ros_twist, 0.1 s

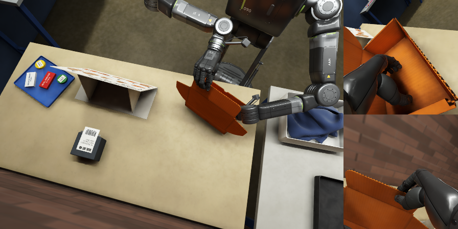R 498 -4 1094, 55 28 -79, 83 -10 54, 0, tips 15 37 124, 21 50 126, 5 50 123, -13 48 122, -28 50 109. L 446 93 816, 1 -1 -100, 11 99 -1, 75, tips 16 -1 124, 21 -92 126, 5 -90 125, -12 -91 121, -27 -93 108. Base. Camera 866 85 1818, -26 -19 -95, -54 84 -2

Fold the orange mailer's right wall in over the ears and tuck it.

right_twist: {linear: {x: -0.065, y: 0.005, z: -0.066}, angular: {x: -0.08, y: -0.71, z: -0.02}}
right_gripper: {position: 0.000}
right_thumb: {thumb_x: 0.000, thumb_y: 0.000, thumb_z: 0.000}
right_index: {index_x: 0.000, index_y: 0.000, index_z: 0.000}
right_middle: {middle_x: 0.000, middle_y: 0.000, middle_z: 0.000}
right_ring: {ring_x: 0.000, ring_y: 0.000, ring_z: 0.000}
right_little: {little_x: 0.000, little_y: 0.000, little_z: 0.000}
left_twist: {linear: {x: -0.005, y: 0.001, z: 0.003}, angular: {x: 0.00, y: 0.00, z: 0.00}}
left_gripper: {position: 0.071}
left_thumb: {thumb_x: 0.000, thumb_y: 0.000, thumb_z: 0.000}
left_index: {index_x: 0.000, index_y: 0.000, index_z: 0.000}
left_middle: {middle_x: 0.000, middle_y: 0.000, middle_z: 0.000}
left_ring: {ring_x: 0.000, ring_y: 0.000, ring_z: 0.000}
left_little: {little_x: 0.000, little_y: 0.000, little_z: 0.000}
cmd_vel: {linear: {x: 0.000, y: 0.000}, angular: {z: 0.00}}
